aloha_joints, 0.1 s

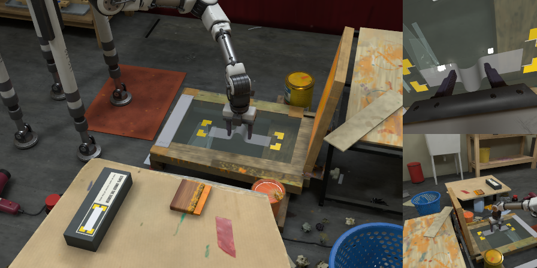R joints -45 74 115 98 -69 -69 32, 694 -54 113, 0 0 -100, 100 -4 0, 65. Torso joints 114. Base. Camera 958 -1358 1359, -22 70 -68, 97 25 -5
[-0.786, 1.284, 2.008, 1.711, -1.201, -1.199, 0.551, 0.59, 0.114, 0.000, 0.000, 0.000]

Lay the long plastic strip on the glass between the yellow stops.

[-0.789, 1.281, 2.016, 1.710, -1.189, -1.192, 0.551, 0.59, 0.114, 0.000, 0.000, 0.000]
